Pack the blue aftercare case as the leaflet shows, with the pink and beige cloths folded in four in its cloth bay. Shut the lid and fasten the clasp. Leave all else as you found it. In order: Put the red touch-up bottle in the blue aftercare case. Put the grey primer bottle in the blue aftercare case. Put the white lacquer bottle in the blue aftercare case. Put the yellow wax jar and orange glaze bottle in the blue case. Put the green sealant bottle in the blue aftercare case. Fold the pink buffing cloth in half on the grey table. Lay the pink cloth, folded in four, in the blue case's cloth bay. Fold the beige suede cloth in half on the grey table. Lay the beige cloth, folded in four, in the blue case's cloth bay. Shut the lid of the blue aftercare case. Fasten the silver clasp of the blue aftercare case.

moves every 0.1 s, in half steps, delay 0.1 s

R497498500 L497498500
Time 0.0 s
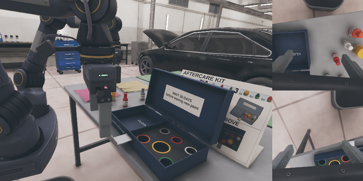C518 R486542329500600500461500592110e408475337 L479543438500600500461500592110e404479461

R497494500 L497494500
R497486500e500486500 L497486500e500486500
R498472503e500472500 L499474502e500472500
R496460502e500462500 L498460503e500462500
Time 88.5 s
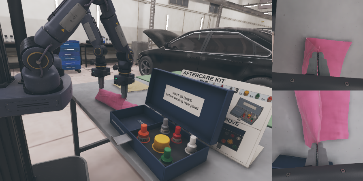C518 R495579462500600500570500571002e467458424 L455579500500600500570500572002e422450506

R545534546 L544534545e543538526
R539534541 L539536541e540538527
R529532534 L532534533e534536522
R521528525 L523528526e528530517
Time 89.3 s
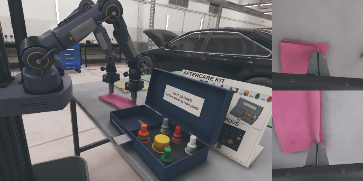C518 R506590473500600500570500571002e475471433 L467590511500600500570500572002e433461513

hold
hold
R497498500500500500524 L497500500500500500524
hold
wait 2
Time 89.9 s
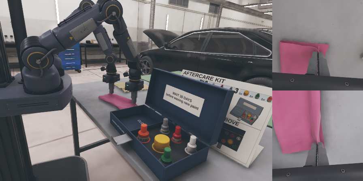C518 R506590473500600500570500571008e475471433 L467590511500600500570500571002e433461514

hold
hold
hold
hold
R498488499 L498486499
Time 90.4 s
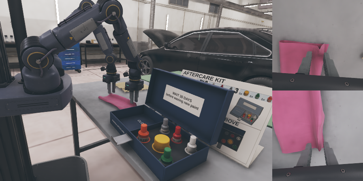C518 R506590473500600500570500571026e475471433 L467590511500600500570500571026e433461514

R498474499498498499540 L500472500500502500540
R490462500498490499540 L504462501498510499540
R481456498498480499540 L511458499498520499540
R468462495498466496540 L522462497497534498540
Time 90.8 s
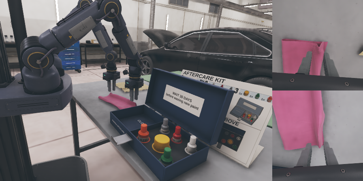C518 R505585473501600500566500575039e472466431 L468584511500600499574500568033e429457516

R459476493498452496534e484474482 L532474495494548498540
R451486494497440495500e485480483 L536486493494560498500
R447492493498436493500 L538492487492566497500
R444494494498434493500 L533496481492566497500
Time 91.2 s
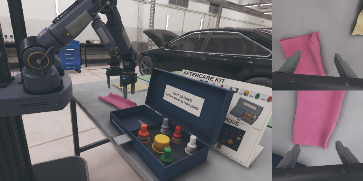C518 R496580472505600499533499594080e468460428 L475580510501600495594501535080e429459524

R444496496498434493500 L528496474492564497500e518524522
R445496502501436493500 L525496466493564499500
R445496505502436494500 L521496463493564502500
R444496506502436494500 L520496465493564502500
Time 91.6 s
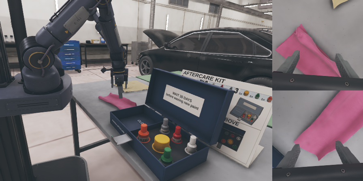C518 R484579472511599503484499599080e464456428 L482579504498599490599501486080e433464528

R444496509502436494500 L521496463493566502500
R448496507502440494500e491492498 L519496467493562502500
R454498507502448494500e494496498 L516498470493554502500
R466498504501462496500 L510498477494538501500
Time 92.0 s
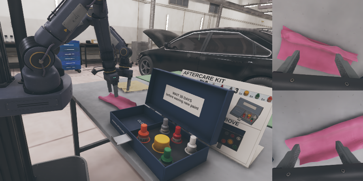C518 R473578473512599509441500580080e461453427 L486578496490599488582501442080e438471529

R476498504501476498500 L507498485497524500500
R486498502500490500500 L502498494498510499500
R494498501500496500500
L497498500500500500500
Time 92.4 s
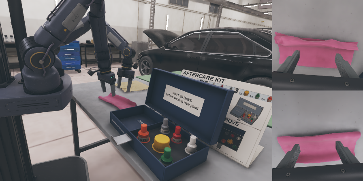C518 R468578474512599512429500570080e461453427 L488578494488598487571500430080e439473529

R498500499
hold
R500502500 L498500499
R503510502500502500500 L498510499
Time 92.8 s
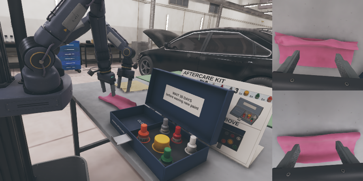C518 R469578474512599512428500570080e461453427 L488578494488598487571500430080e439473529

R506520505 L500522497
R514536511 L501540496500502500500
R520550513501502498500 L502554494
R519554515501504498500 L502556494501502498500
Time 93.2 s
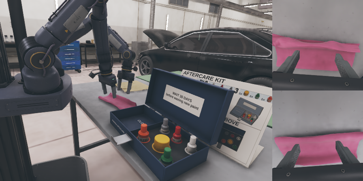C518 R471585476512599512429500570080e464458435 L488585493487598487571500429080e442479528

R516550512 L499548494501502498500
R509538507500502500500 L498536496
R503526502 L498526499
R500516500 L498514499
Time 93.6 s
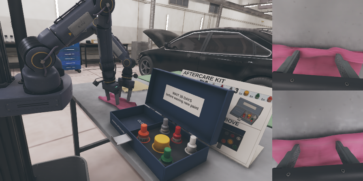C518 R475595478512599512431500572080e466464443 L489595492487598488570500429080e445484526

R500508500 L497508500
R498504499
hold
hold
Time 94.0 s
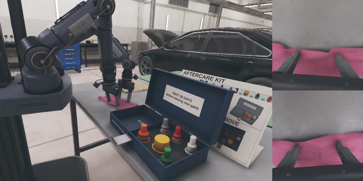C518 R475596478512598512431500572080e466465444 L489596492488599488570500429080e445485526

R500504500500500500490 L497504500498502499490
R500504500500500500490 L497504500498502499490
R498502499500500500490 L498504499500500500490
hold
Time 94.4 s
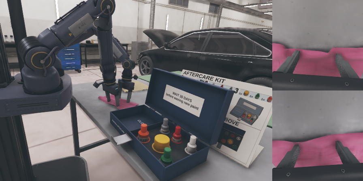C518 R475596478512598512430500572071e466465444 L489596492488599488570500428070e446485526

R498504499500502500490 L497504498498500499490
R497504500500502500490 L496504499498502499490
R497502500500500500490 L497504500498502499490
R500502500500500500490 L498504499500500500490
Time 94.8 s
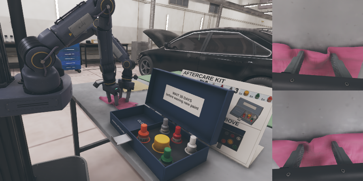C518 R474596478512598512431500572060e466465444 L489596492488599488569500428053e445485526

R498504499500500500490 L497504498500500500490
R498502499500500500490 L497504498498500499490
R498502499500502500490 L496504499497500500490
R500504500500502500490 L498504499497500500490
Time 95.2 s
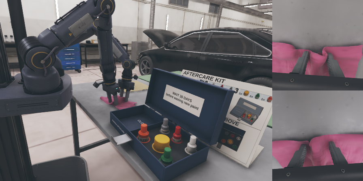C518 R475596478513598512431500573050e466465444 L489596492488599488569500428034e445485527

R498504499500500500490 L498504499498502499490
R498502499500500500490 L497504498500502500490
L497504498500500500490
R498504499500500500490 L498504499500500500490
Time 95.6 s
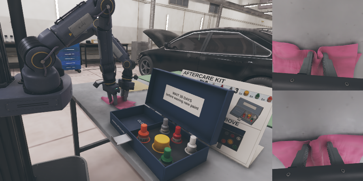C518 R475596478513598512431500573041e466465444 L489596492487598488569500427015e445485526

R498504499500500500490 L497504500500500500493
R498502499500500500490 L497504500498500499494
R498502499500500500490
R498504499500500500490 L496504499
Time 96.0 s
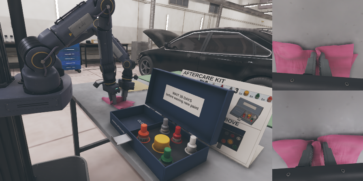C518 R475596478513598512431500573021e466465444 L489596492488598487569499427007e445485527

R497504498500500500490
R498504496500500500494
R500504497500500500494
R497504498499500502495
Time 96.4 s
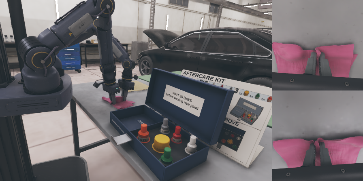C518 R475596478513598513431500573007e466464444 L489596492488598487569499427007e445485527

R497502498
R497492498 L497492498
R498476496 L497476498502498501500
R499450492498496499500 L499450494502496501500
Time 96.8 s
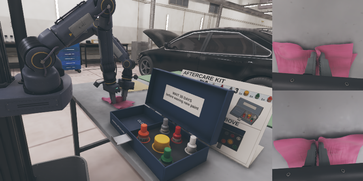C518 R475593478512599512431499573004e467463441 L489594492487598488569500428007e445483527

R504428488498492499490 L503426490500494500500
R511414480498484499500 L504412485500484500500
R520408472498474499500 L507406482498474499500
R527410463498464499500 L507408475500466497500
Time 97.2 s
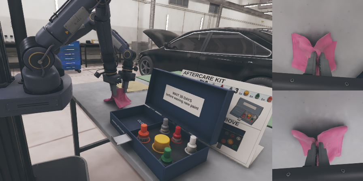C518 R478575474512598513423501564004e464455421 L490576489490598486577499437007e439472526

R535418453498458499500 L509418469500458497500e473450476
R545428444498452496500 L516428457497452495500e476456469
R553442437497448490500 L521442448496450492500
R559458432497446488500 L526458442497448490500
